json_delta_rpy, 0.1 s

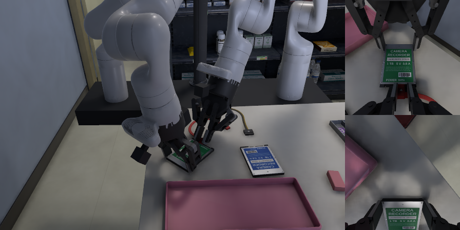R 508 -66 21, -20 17 -96, -65 -76 0, 69. L 422 -3 29, 42 -36 -83, -65 -76 0, 18. Camera 983 -32 437, -84 -7 -53, -6 100 -5

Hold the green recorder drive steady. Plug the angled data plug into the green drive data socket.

{"right": {"position": {"x": -0.4, "y": 0.4, "z": 0.1}, "grip": 0.70}, "left": {"position": {"x": 1.0, "y": -1.0, "z": -0.4}, "grip": 0.00}}
